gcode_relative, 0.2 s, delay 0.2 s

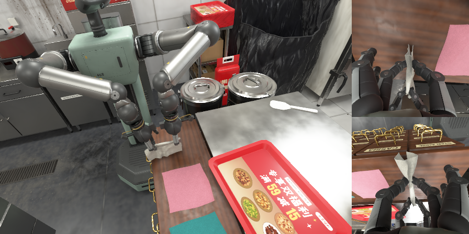R 503 148 60, 0 25 -97, -100 0 0, 0, tips 0 -11 146, 23 78 145, 0 6 148, -23 78 145. L 503 250 60, 0 0 -100, 100 1 0, 0, tips 0 10 145, 23 -78 145, 0 -7 147, -23 -77 145. Camera 1073 215 729, -74 7 -67, 19 98 -11

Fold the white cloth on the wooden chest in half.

T1 G91 G1 X-17.8 Y-0.2 Z-13.8 A0.0 B0.0 C0.0 S0.4
T2 G91 G1 X-18.1 Y-0.1 Z-14.5
